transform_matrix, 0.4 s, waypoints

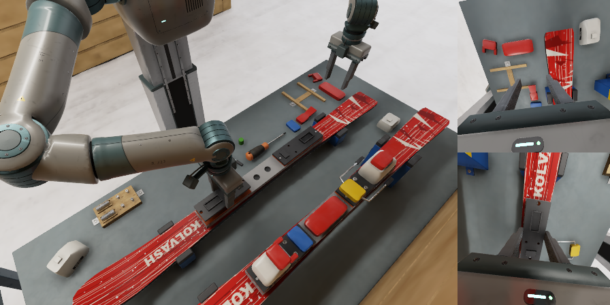R 543 -192 119, 0 0 -100, -100 0 0, 57. L 449 434 146, 0 0 -100, 100 0 0, 68. Base. Camera 833 -361 801, -48 33 -81, 62 78 -4
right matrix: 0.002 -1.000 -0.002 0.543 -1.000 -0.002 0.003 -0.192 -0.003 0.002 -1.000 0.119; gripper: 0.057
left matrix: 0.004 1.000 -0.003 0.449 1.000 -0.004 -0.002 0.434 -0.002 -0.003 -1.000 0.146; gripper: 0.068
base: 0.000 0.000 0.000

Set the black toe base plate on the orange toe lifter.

right matrix: 0.001 -1.000 0.004 0.545 -1.000 -0.001 0.003 -0.192 -0.003 -0.004 -1.000 0.113; gripper: 0.047
left matrix: 0.004 1.000 -0.003 0.448 1.000 -0.004 -0.001 0.434 -0.001 -0.003 -1.000 0.146
